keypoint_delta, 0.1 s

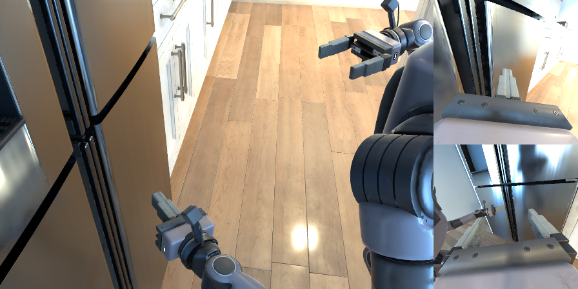R 263 378 759, -90 10 -42, -42 0 91, 94. L -112 563 526, -58 -1 81, 80 14 58, 0. Camera 1275, 0 62 78, 100 0 0

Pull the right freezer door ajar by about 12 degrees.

R500500500 L502533521490490493485495485
